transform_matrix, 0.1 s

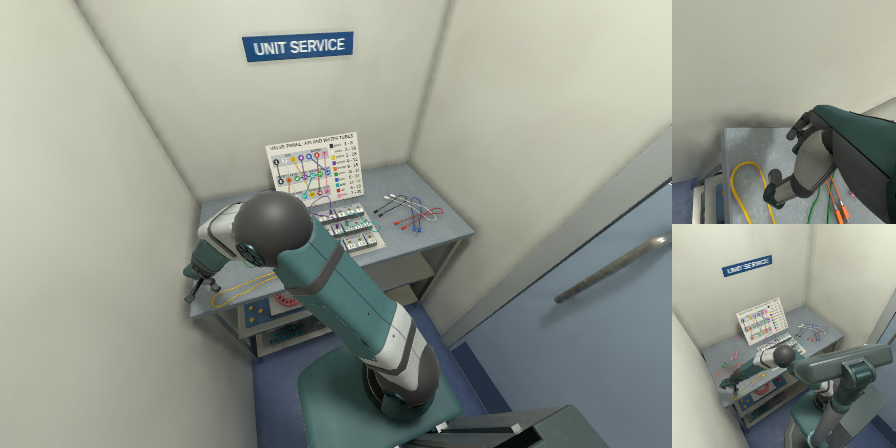R 481 432 72, 0 0 -100, 72 69 0, 34, tips 15 13 109, 15 80 111, 6 43 74. Base. Head -19 47. Camera 15 148 740, 65 -22 -73, -32 -95 0
matrix: -0.695 0.719 -0.001 0.481 0.719 0.695 0.003 0.432 0.003 0.001 -1.000 0.072; gripper: 0.034; thumb: 0.015 0.013 0.109; index: 0.015 0.080 0.111; middle: 0.006 0.043 0.074
base: 0.000 0.000 0.000
head: -0.327 0.820

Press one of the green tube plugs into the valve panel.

matrix: -0.663 0.749 -0.010 0.490 0.749 0.663 0.006 0.415 0.011 -0.003 -1.000 0.084; gripper: 0.021; thumb: 0.017 0.025 0.106; index: 0.017 0.068 0.108
